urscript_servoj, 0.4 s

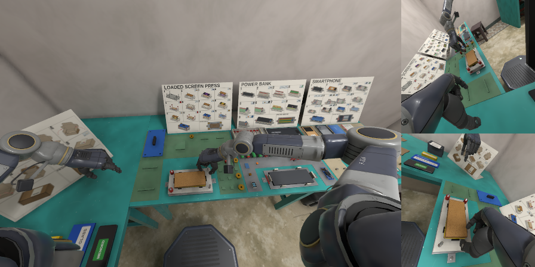R joints 48 81 -113 108 89 -34 -8, 377 -52 96, -16 8 -98, 42 91 1, 16, tips 15 25 124, 15 69 125, 6 43 74, -10 40 66, -22 39 59. L joints 90 80 -92 96 116 -80 -78, 363 341 169, 1 -1 -100, -17 99 -1, 51, tips 15 -2 124, 15 -92 126, 6 -44 74, -10 -40 66, -21 -39 59. Torso joints 610. Base. Camera 111 -5 666, 65 -6 -76, -8 -100 0
servoj([0.8423, 1.4101, -1.9745, 1.8792, 1.5505, -0.5990, -0.1321]) # right
rq_move(212) # right
set_thumb([0.015, 0.025, 0.124]) # right
set_index([0.015, 0.069, 0.125]) # right
set_middle([0.006, 0.043, 0.074]) # right
set_ring([-0.010, 0.040, 0.066]) # right
set_little([-0.022, 0.039, 0.059]) # right
servoj([1.5751, 1.3890, -1.5973, 1.6708, 2.0221, -1.3964, -1.3617]) # left
rq_move(120) # left
set_thumb([0.015, -0.002, 0.124]) # left
set_index([0.015, -0.092, 0.126]) # left
set_middle([0.006, -0.044, 0.074]) # left
set_ring([-0.010, -0.040, 0.066]) # left
set_little([-0.021, -0.039, 0.059]) # left
set_torso([0.610])
set_base([0.000, 0.000, 0.0000])

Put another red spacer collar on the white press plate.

servoj([1.0554, 1.3489, -1.9391, 1.7306, 1.8154, -0.7505, -0.6168]) # right
set_middle([0.006, 0.044, 0.074]) # right
set_little([-0.021, 0.039, 0.059]) # right
servoj([1.5739, 1.3887, -1.5978, 1.6698, 2.0213, -1.3961, -1.3617]) # left
set_thumb([0.015, -0.001, 0.124]) # left
set_ring([-0.010, -0.040, 0.065]) # left
set_little([-0.022, -0.040, 0.059]) # left
set_base([0.000, 0.000, -0.0001])
